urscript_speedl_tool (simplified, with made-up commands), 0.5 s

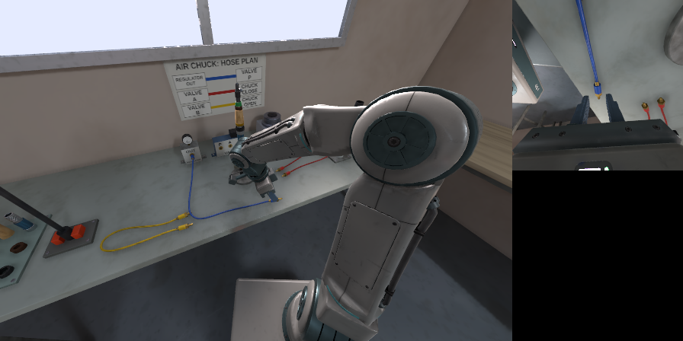R 62 493 399, 42 90 7, -18 1 98, 30. Base. Camera 541, 0 68 73, 100 0 0

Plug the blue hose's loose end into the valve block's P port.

speedl(in_tool([0.021, -0.001, 0.052, 0.01, 0.00, 0.03]), a=5)
rq_move(185)
set_base([0.000, 0.000, 0.000])
